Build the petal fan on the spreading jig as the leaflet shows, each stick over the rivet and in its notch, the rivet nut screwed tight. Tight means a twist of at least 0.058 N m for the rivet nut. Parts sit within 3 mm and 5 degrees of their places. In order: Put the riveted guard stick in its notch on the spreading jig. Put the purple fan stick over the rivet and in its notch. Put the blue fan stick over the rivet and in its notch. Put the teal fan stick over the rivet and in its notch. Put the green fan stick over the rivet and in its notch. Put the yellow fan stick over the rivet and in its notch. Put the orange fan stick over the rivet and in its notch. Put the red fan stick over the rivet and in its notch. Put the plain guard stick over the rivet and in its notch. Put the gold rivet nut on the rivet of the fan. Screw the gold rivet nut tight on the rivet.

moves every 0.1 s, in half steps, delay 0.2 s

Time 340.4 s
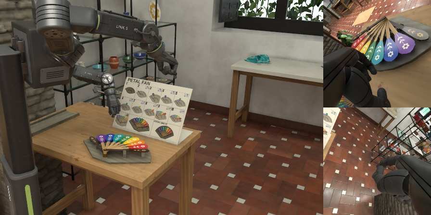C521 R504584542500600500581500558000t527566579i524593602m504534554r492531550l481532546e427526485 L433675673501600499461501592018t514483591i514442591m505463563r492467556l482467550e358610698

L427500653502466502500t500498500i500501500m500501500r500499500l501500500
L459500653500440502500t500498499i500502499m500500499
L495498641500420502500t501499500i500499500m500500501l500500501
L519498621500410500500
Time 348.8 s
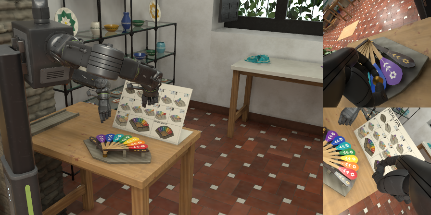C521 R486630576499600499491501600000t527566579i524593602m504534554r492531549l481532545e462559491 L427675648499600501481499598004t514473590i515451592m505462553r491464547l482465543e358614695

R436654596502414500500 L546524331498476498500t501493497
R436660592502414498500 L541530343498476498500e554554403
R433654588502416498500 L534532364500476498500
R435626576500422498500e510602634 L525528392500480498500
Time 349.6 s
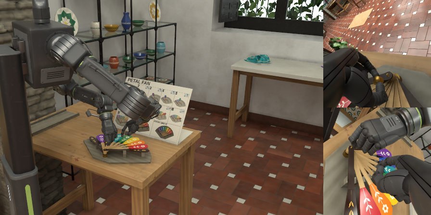C521 R468675605499600500415499553000t527566579i524593602m504534554r492531549l481532545e476603529 L439682602499600500461499592004t515474591i515451592m505462553r491464547l482465543e374630668

Lt500497499i501504498
Lm500501501r500501501l501501501
Lm500501502r500501502
hold
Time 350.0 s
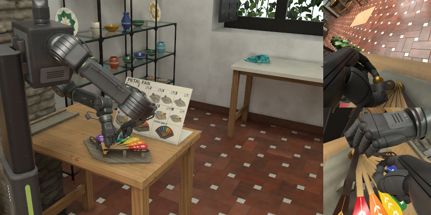C521 R462679608500600500406500535000t527566579i524593602m504534554r492531549l481532545e476606536 L440683598500600500459500591004t515474591i515451592m505462553r491464547l482465543e375631666

Lm500500502r500500502l500500501
hold
hold
R496496500
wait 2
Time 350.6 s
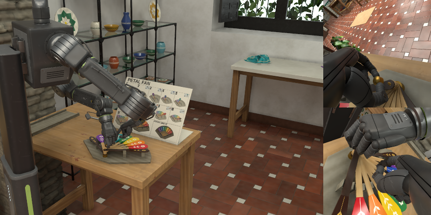C521 R462679608500600500406500535000t527566579i524593602m504534554r492531549l481532545e476606536 L440683599500600500459500591004t515474591i515451592m505463556r491465550l482466545e374631666

R496498500
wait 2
R494510496 L492500500
R490522495 L486502501
R488534493 L482506501
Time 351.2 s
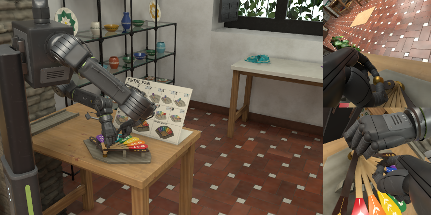C521 R462679608500600500406500535000t527566579i524593602m504534554r492531549l481532545e476606536 L440683599500600500459500591004t515474591i515451592m505463556r491465550l482466545e374631666

R490540493 L482508501
R492536494 L486508501
R496530498 L492508500
R496520500 L496508500
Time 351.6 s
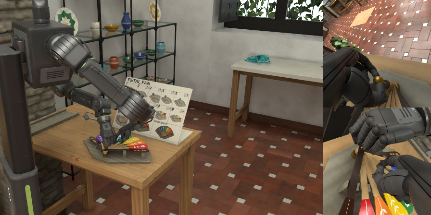C521 R460684607500600500406500535000t527566579i524593602m504534554r492531549l481532545e475608536 L438684599500600500459500591004t515474591i515451592m505463556r491465550l482466545e373631666

R498514500 L498508500
R498508500 L498506500
R498506500 L498506500
hold
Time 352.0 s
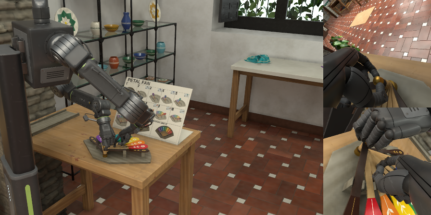C521 R460687607500600500406500535000t527566579i524593602m504534554r492531549l481532545e474610537 L437686599500600500459500591004t515474591i515451592m505463556r491465550l482466545e372631666

hold
Ri500498501
hold
hold
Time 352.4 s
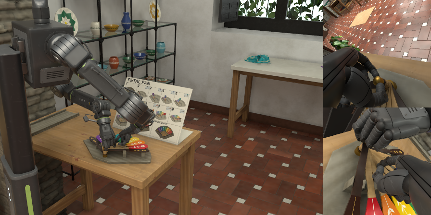C521 R460688607499600500406499535000t527566579i524593601m504534554r492531549l481532545e474610537 L437687599500600500459500591005t515474591i515451592m505463556r491465550l482466545e372631666

Li501502498m500500501r500500501l500500501
Lt500502500i500496500m500500502r500500502
Ri500498501 Lt500503500i500495500m500500503l500500502
Lr500500502
Lt501501500i499498500m500500502r500500502l501500502
Ri500497501
Li499501500m500500501r500500502
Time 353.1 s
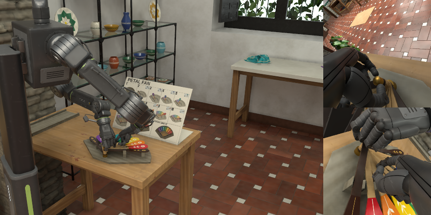C521 R460688607499600500406499535000t527566579i524593602m504534554r492531549l481532545e474610537 L437687599500600500459500591010t515477591i515446592m505463559r491465553l482466547e372631666

Lt500497499i500504499m500500501
Lt500493498i501509498
Lt501491497i502511497m500500501l500501501
Lt499492498
hold
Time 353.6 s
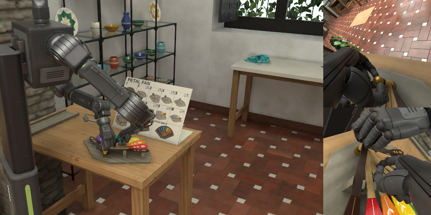C521 R460688607499600500406499535000t527566579i524593602m504534554r492531549l481532545e474610537 L437687599500600500459500591005t516474590i515451591m505463560r491465554l482466548e372631666

Ri500497501 Lt498492497m500499501
Lt498492497r500500501
Lt498492497i502508496
Ri500497501
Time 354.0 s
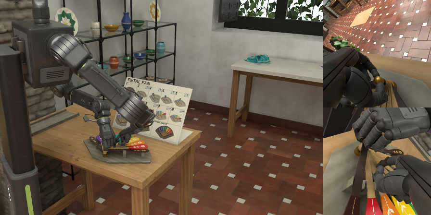C521 R460688607499600500406499535000t527566579i524593602m504534554r492531549l481532545e474610537 L437686599500600500459500591004t514474591i516451592m505463561r491465555l482467549e372631666

Lt498491496i502509496
hold
Lt500490497
Ri500496501 Lt498499500i502500500
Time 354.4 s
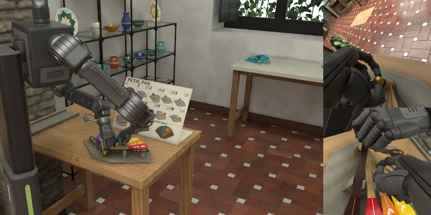C521 R460688607499600500406499535000t527566579i524593602m504534554r492531549l481532545e474610537 L437686599500600500459500591003t511473591i520452592m505462562r491465555l482467549e372631666

Lt496502500i503497500
hold
Lt500503500i500496500
Ri499496502 Lt505503500i496496500
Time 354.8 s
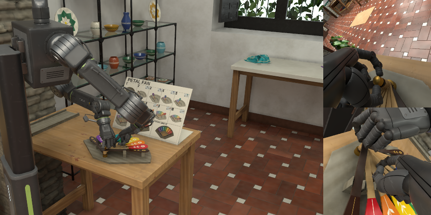C521 R460688607499600500406499535000t527566579i525592601m504534554r492531549l481532545e474610537 L437687599500600500459500591004t507473591i523452592m505462562r491465555l482467549e372631666

Ri499495502 Lt509503500i493497500
Ri499496502 Lt508502500i492498500
Lt505499499i495502499
Lt502495498i499506498
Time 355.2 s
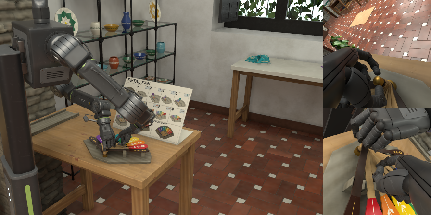C521 R460688607499600500406499535000t527566579i524592602m504534554r492531549l481532545e474610537 L437687599500600500459500591009t513477591i518447592m505462562r491465555l482467549e372631666

Lt501491497i502510497
Lt499491498i502509497
hold
Lt498493498
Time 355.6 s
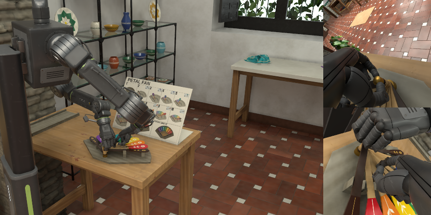C521 R460688607499600500406499535000t527566579i524592602m504534554r492531549l481532545e474610537 L437687599500600500459500591005t516474590i516451591m505462562r491465555l482467549e372631666

Lt499492497i501507497
Ri500496501 Lt498492497i501508497
hold
Lt498491496i501508496
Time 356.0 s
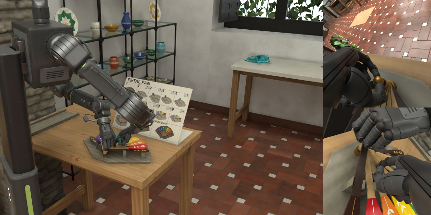C521 R460688607499600500406499535000t527566579i524592602m504534554r492531549l481532545e474610537 L437686599500600500459500591004t514473591i517452592m505462562r491465555l482467549e372631666

Lt499491497
Li500508496
Lt497499500i502502500
Lt496501500i503499500
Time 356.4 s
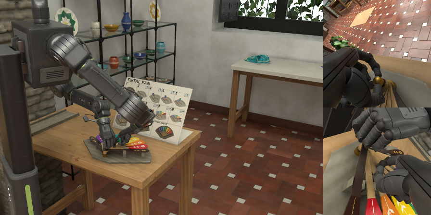C521 R460688607499600500406499535000t527566579i524592602m504534554r492531549l481532545e474610537 L437686599500600500459500591003t510473591i520452592m505462562r491465555l482467549e372631666

Lt496502500i504497500
Ri499496502 Lt499503500i502496500
Lt504503500i498496500
Lt508503500i493497500
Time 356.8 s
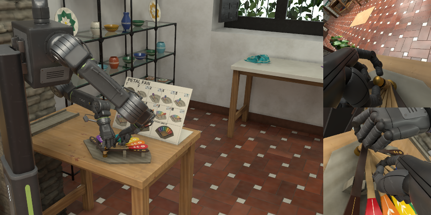C521 R460688607499600500406499535000t527566579i524592602m504534554r492531549l481532545e474610537 L437687599500600500459500591005t506474591i524451592m505462562r491465555l482467549e372631666

Lt509502500i491498500
Lt506500499i494500499
Ri500497501 Lt503497499i498504499
Lt501492498i501509498
